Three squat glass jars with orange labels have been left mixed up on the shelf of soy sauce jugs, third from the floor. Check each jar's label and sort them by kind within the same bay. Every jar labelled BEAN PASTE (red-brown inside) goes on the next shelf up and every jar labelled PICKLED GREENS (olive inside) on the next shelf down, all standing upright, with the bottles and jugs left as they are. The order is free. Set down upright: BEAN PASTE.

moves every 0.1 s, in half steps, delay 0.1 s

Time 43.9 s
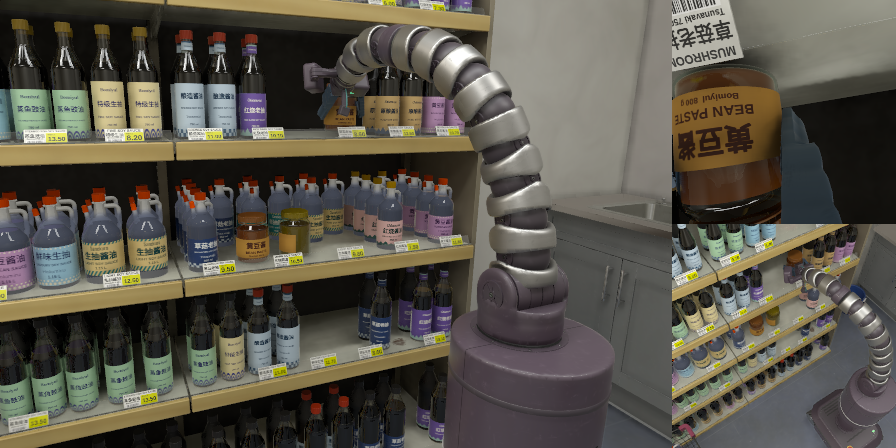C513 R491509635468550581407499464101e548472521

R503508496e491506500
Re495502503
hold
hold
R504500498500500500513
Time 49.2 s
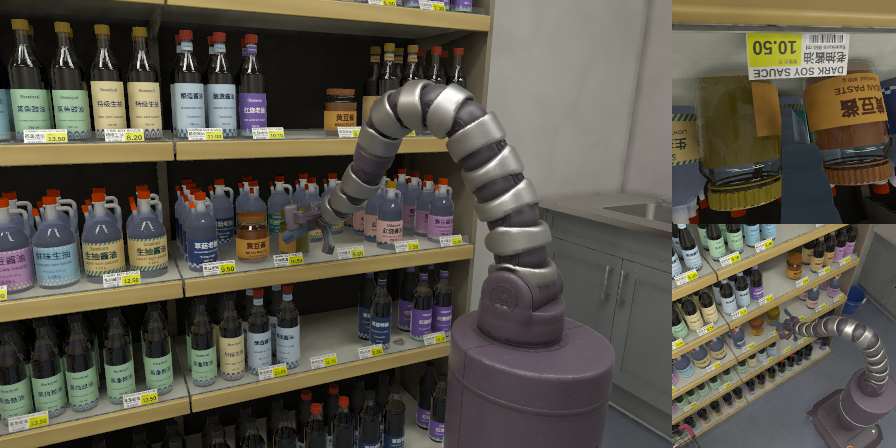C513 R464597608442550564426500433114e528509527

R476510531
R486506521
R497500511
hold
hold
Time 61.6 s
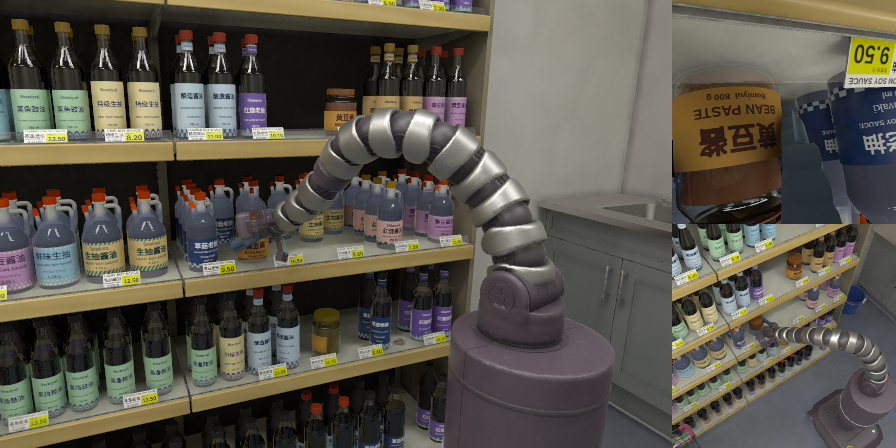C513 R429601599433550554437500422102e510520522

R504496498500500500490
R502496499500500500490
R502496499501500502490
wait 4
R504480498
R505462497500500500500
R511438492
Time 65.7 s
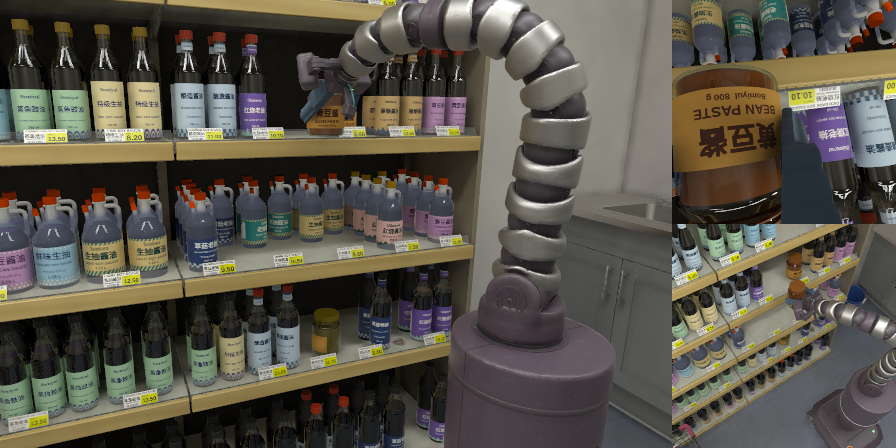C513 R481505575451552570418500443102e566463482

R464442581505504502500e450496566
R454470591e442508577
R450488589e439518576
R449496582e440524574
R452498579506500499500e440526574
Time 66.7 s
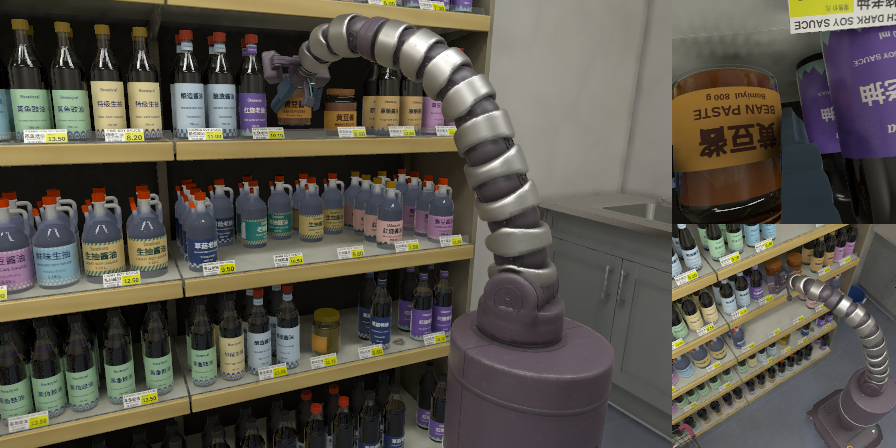C513 R458504616452550572416499445102e540471519

R504532500e492510502
R504520495e493506499
R505508497e491504500
Re492502502
hold
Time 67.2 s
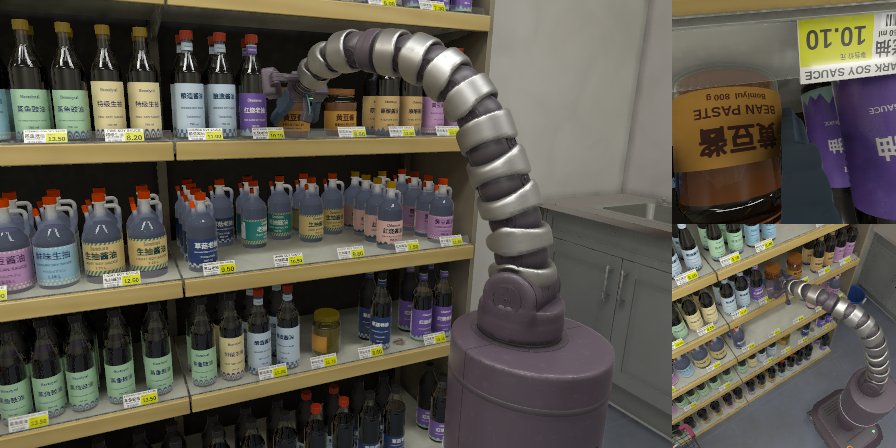C513 R457512617453550573416500446102e539474519

R504496498
hold
R504500500500500500512
hold
hold
hold
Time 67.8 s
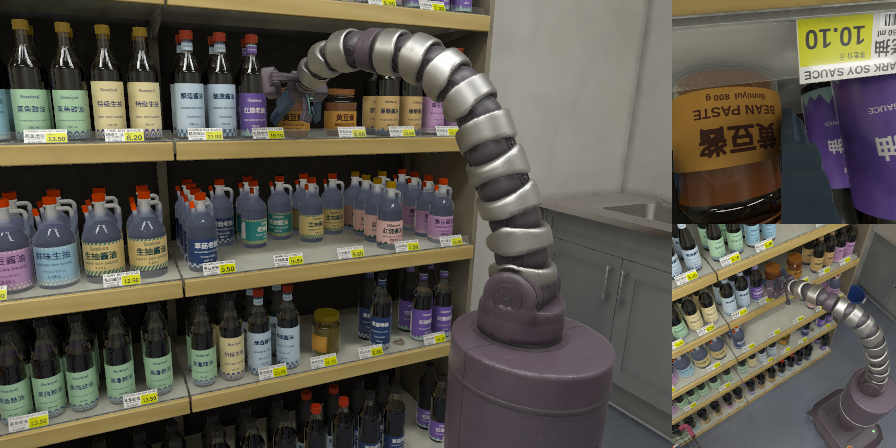C513 R457512617453550573416500445114e538474520

R504494491
R506486478
R517474461
R534464445
R547456431
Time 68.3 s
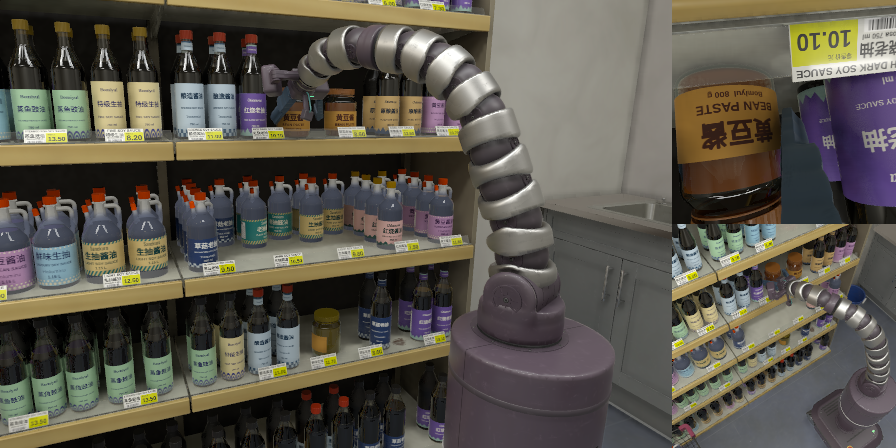C513 R459510613453550573416500445114e540472516

R552456424
R552466424
R549474428
R541482441
R527490458
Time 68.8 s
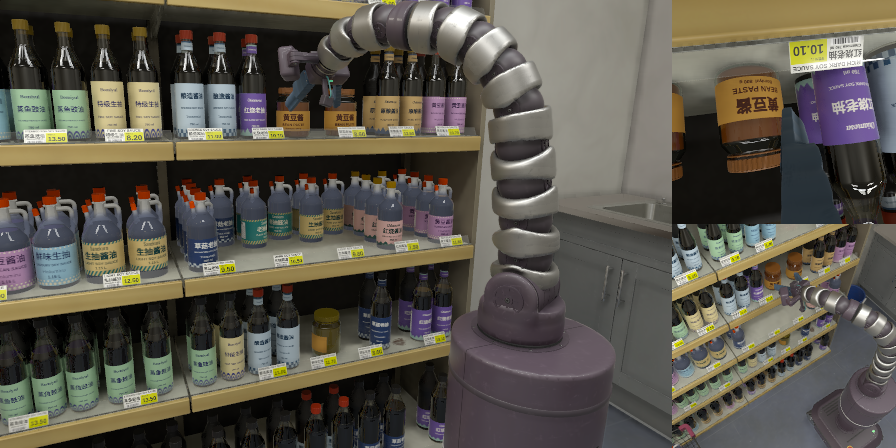C513 R472501593452549573416500445114e554464497

R516490475
R508496489
hold
hold
hold
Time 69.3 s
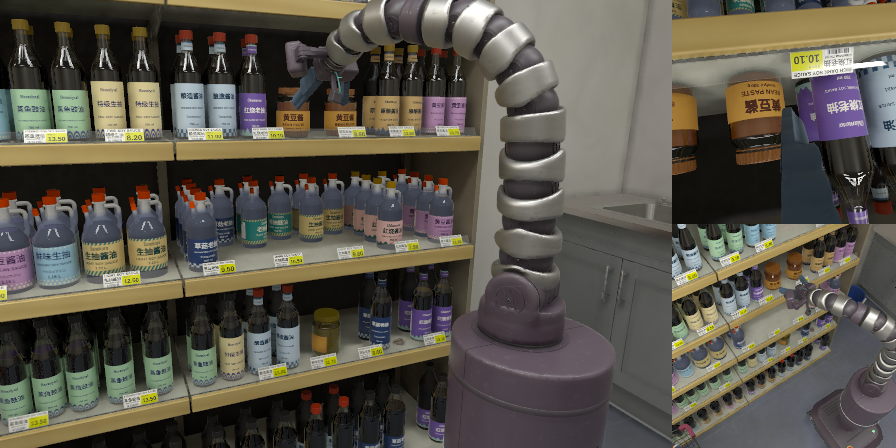C513 R475500587452550573416500445114e558462492

hold
hold
hold
hold
hold
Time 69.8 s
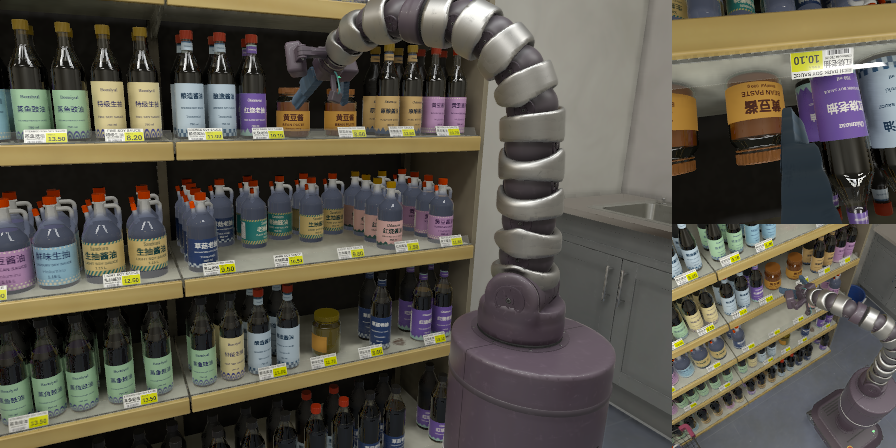C513 R475500587453550572416500445114e558462492

hold
hold
hold
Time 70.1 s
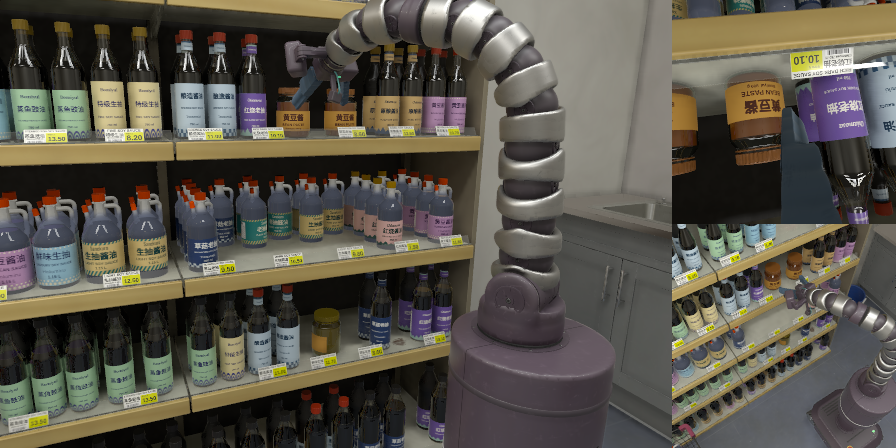C513 R475500587453550572416500445114e558462492

hold
hold
hold
hold
hold
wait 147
done
